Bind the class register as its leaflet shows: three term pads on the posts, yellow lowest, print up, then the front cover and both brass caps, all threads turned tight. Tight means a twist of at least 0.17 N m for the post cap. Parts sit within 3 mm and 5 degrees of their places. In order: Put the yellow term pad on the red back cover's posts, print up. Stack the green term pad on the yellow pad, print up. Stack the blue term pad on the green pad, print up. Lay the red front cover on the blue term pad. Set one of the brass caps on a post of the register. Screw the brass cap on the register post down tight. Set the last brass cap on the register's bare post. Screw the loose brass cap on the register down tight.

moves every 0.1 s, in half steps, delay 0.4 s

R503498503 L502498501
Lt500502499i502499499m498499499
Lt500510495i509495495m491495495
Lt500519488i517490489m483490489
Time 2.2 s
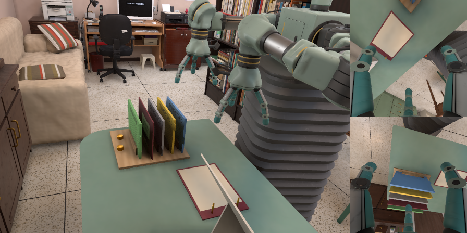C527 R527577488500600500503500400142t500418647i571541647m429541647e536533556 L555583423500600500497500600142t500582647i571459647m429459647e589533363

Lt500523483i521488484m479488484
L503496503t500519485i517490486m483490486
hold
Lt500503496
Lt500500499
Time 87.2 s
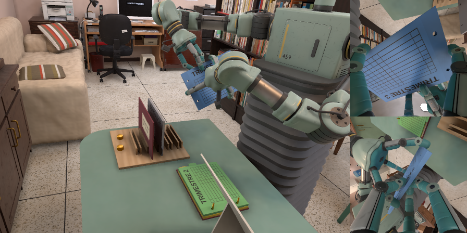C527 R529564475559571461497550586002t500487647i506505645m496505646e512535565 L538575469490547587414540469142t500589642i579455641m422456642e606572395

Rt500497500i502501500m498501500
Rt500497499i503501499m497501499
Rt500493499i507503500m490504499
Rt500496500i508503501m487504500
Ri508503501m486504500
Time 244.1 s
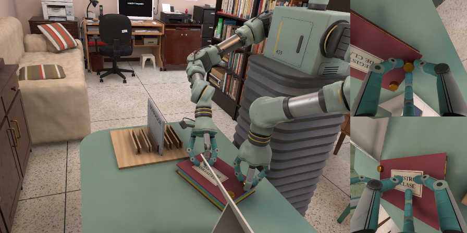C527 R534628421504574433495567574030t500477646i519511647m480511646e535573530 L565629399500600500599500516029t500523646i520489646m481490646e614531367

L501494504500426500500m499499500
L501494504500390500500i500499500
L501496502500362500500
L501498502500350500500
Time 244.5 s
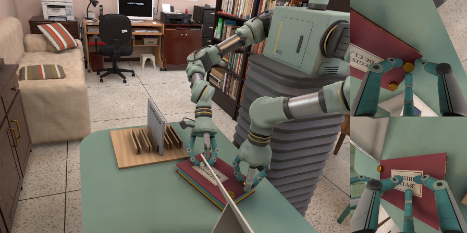C527 R535628421504574433495567574030t500477646i520512646m480512646e535573530 L565629400500600500597500523033t500525646i521488646m479488646e614531367

L501498502500344500500e511522497
Rm495510503 L501498502498342501500
L501498502500342500500
L501498502500342500500
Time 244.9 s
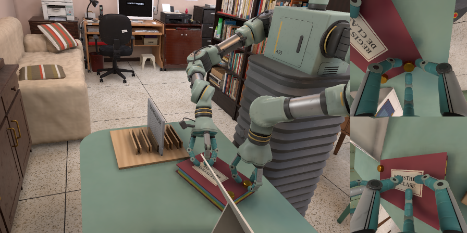C527 R535628421504574433495567574030t500477646i520511646m481511647e535573530 L565628400500600500565500576034t500525646i521488646m478488646e616535366

L501498502500342500500
Ri502505502 L502496501500340500500
L501496502498342501500
L501498502498342501500
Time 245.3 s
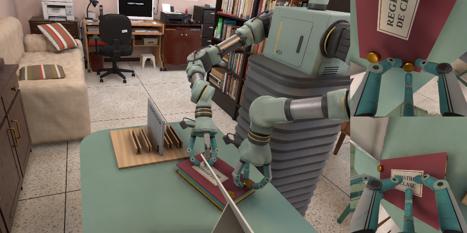C527 R535628421504574433495567574030t500477646i520511646m481511647e535573530 L565628400500600500487500599034t500525646i521488646m478488646e618538366

Rm494510503 L501498502498342501500
L501498502500342500500
Rm494510502 L501498502500342500500
L501498502500342500500e507524502
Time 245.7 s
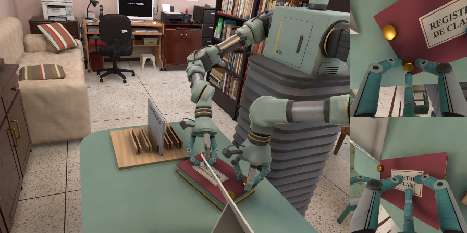C527 R535628421504574433495567574030t500477646i520511647m481511647e535573530 L565628400500600500418500557034t500525646i521488646m478488646e620543365

L500498500500340500500
L501498502500340500500
L502498501498342501500
L502498501498342501500
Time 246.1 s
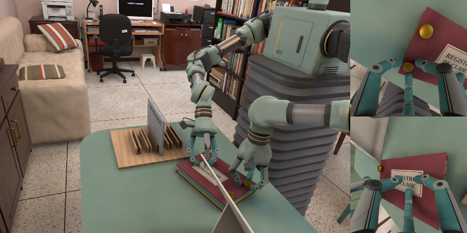C527 R535628421504574433495567574030t500477646i520511647m480511646e535573530 L565628400500600500403500477034t500525646i521488646m478488646e622548366

L502496501498342501500
Rm495510503 L501496502500342500500
L501498502500342500500
L501498502500342500500
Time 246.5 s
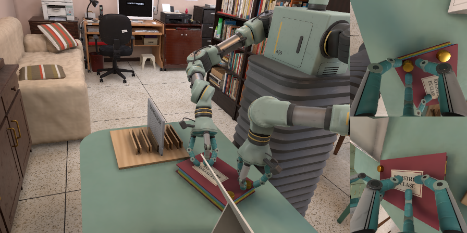C527 R534628421504574433495567574030t500477646i520511647m480512646e535574530 L565628400500600500452500412034t500525646i521488646m478488646e624552366

L501498502500342500500e504526507
L501498502500346500500
L501500502498372501500
L501502502500404500500
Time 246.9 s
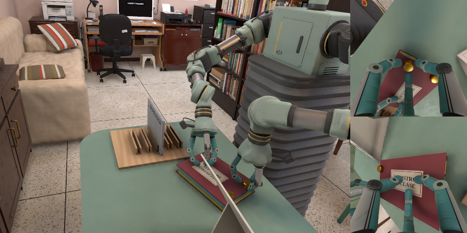C527 R534628421504574433495567574030t500477646i520511647m480512646e535574530 L565628400500600500533500406034t500525646i521488646m478488646e626557367

L501502502500442500500
L501500502500470500500
Ri503505502
hold
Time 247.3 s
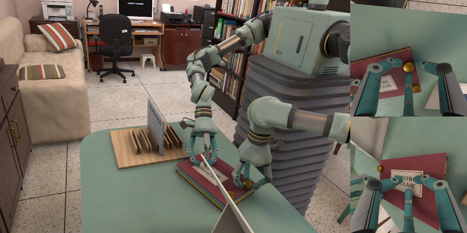C527 R534628421504574433495567574030t500477646i520511647m480512646e535573530 L565629400500600500587500450034t500525646i521488646m478488646e627560368

hold
Ri504505502
L501498502t500497500i497502500m503501500
Lt500489500i490506500m509505500
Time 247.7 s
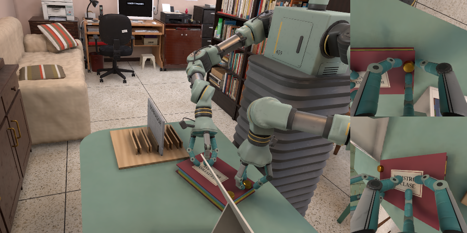C527 R534628421504574433495567574030t500477646i520511647m480512646e535573530 L565629400500600500593500462034t500525646i521488646m478488646e627561368

Lt500489500
Lt500499500i499501500m501501500
Lt500497498i495503497m504502498
Lt500493496i491506494m508505495
L501498502500506500500t500492496m509505495
L501496502500544500500t500493497i492505496m507504497
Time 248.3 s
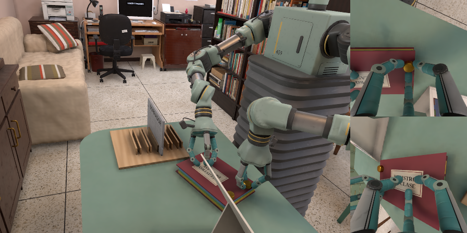C527 R535628421504574433495567574030t500477646i520511647m480512646e535573530 L565629400500600500593500462021t500518647i516491647m484491647e627561368

L501496502500590500500
L501496502500626500500
L501496502500644500500
L501496502500650500500
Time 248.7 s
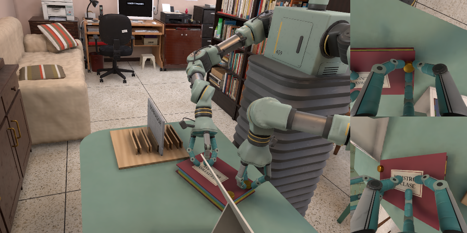C527 R535628421504574433495567574030t500477646i520511647m480511646e535573530 L565629400501600500591499458020t500518646i516491646m484491645e627561368

L501496502500654500500t500492497i490506495m509504496
L501496502500654500500i489507494m511505495
L501496502500656500500t500491496i489508494
L501496502500656500500
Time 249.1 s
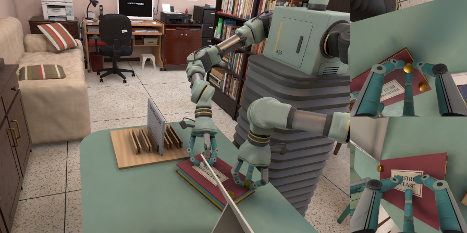C527 R535628421504574433495567574030t500477646i520511647m480511646e535573530 L565629400500600500543500410020t500518646i515491646m484491646e626557367

Ri505505501 L501496502500656500500e484466496
L501496502500654500500
L501496502500654500500
Ri504505502 L501496502500654500500
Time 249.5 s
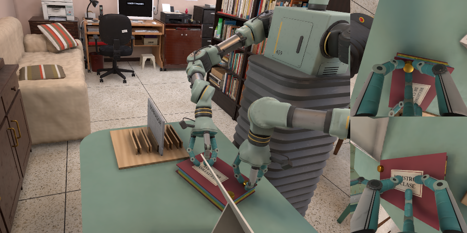C527 R535628421504574433495567574030t500477646i520511647m480512646e535573530 L565629400500600500463500407019t500518646i516491646m485491646e624553366

L501496502500654500500
L501496502500656500500
L501496502500656500500
Rm494511503 L501496502500656500500
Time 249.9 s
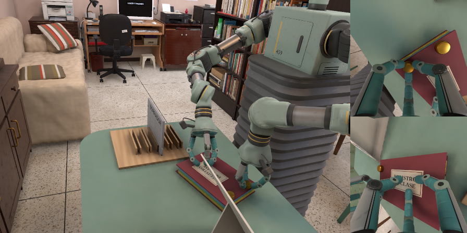C527 R535628421504574433495567574030t500477646i521512646m481511646e535573530 L565629400500600500407500463019t500517646i516491646m485491646e623548366

Ri503505502 L501496502500654500500
L499496502500654500500e478468503
L501496502500654500500
L501496502500656500500
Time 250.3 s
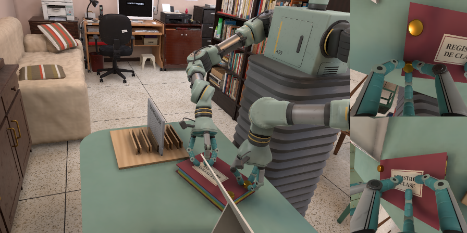C527 R535628421504574433495567574030t500477646i521512646m480511646e535573530 L565629400500600500410500543019t500517646i516491646m485491646e621544365

Rm493511503 L501496502500656500500
Ri503505503m493511504 L501496502500656500500
L501496502500654500500
L499496502500654500500
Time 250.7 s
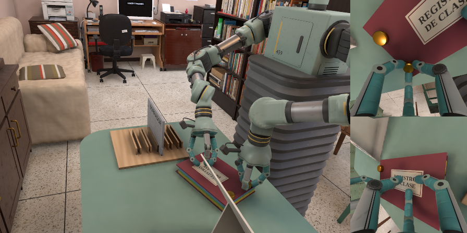C527 R535628421504574433495567574030t500477646i521512646m480511646e535574530 L565629400500600500469500595019t500517646i515491646m484491646e618540366

Ri503505502 L499496502500654500500
Rm493511503 L501496502500656500500
L501496502500648500500e475468508
L501496502500610500500
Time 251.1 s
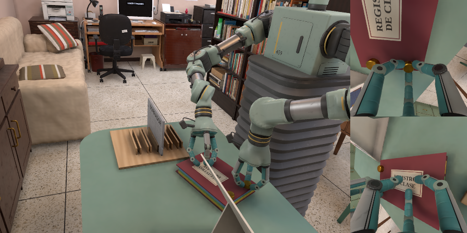C527 R534627421504574433495567574030t500477646i520512647m480512647e535573530 L565629400500600500549500587019t500517646i515491646m484491646e616536366

L501496502500566500500
hold
Ri503504501m493511502 Lt500494498i493505497m508503497
hold
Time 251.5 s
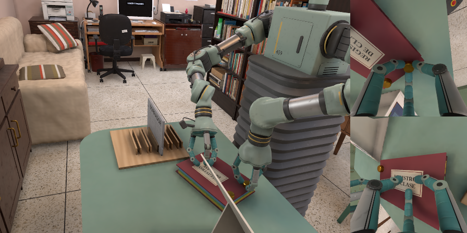C527 R534627421504574433495567574030t500477646i520512647m480512647e535573530 L565629400500600500596500529019t500518646i515491646m484491646e614531367

hold
L501496502t500495498i495504497m506502497
Lt500498499i498501499m502501499
Lt500501500i501500500m499500500
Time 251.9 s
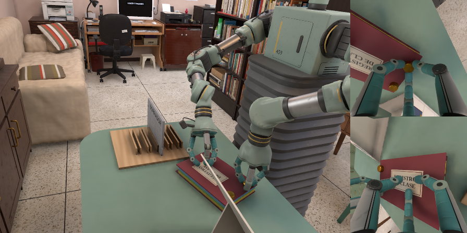C527 R534628421504574433495567574030t500477646i520512646m480512646e535573530 L565629400500600500599500516020t500518646i516491646m484491646e613530367

Lt500502500i502499500m498499500
Ri504504502 Lt500503500i503498500m497498500
Lt500504500i504498500m496497500
Rm494511503 Lm497498500
Lt500503500
Li502499500m499499500
Li501499500
L501498502500496500500
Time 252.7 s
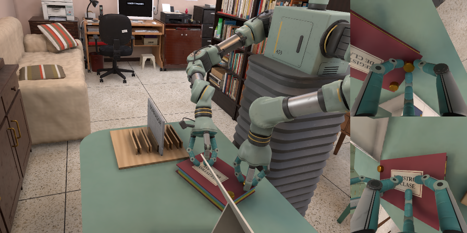C527 R534628421504574433495567574030t500477646i520512646m480512646e535573530 L565629400500600500599500517029t500522647i519489646m480489646e613530367

L501494502500484500500
L501492502500464500500
L501492502500426500500
L501496502500390500500
L501498502500362500500
